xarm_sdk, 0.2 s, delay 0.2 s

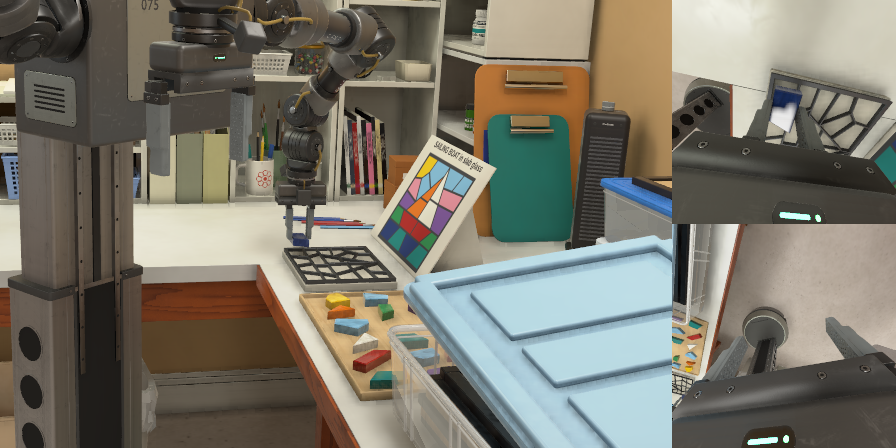R 512 -347 469, 0 0 -100, 0 -100 0, 110. L -110 636 70, 0 -1 -100, 65 76 0, 33. Base. Camera 1233 -1107 673, -56 79 -25, 81 59 5
right.set_servo_cartesian([511.6, -347.2, 468.9, -180.0, 0.0, 0.0])
right.set_gripper_position(850)
left.set_servo_cartesian([-110.2, 636.3, 69.7, -179.7, 0.2, 139.6])
left.set_gripper_position(258)
base.move(0.0, 0.0, 0.0)

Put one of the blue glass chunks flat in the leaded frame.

right.set_servo_cartesian([511.9, -347.8, 468.1, -180.0, 0.0, 0.0])
left.set_servo_cartesian([-111.2, 636.9, 68.4, -179.9, -0.2, 139.7])
left.set_gripper_position(3)
base.move(0.2, 0.0, 0.0)
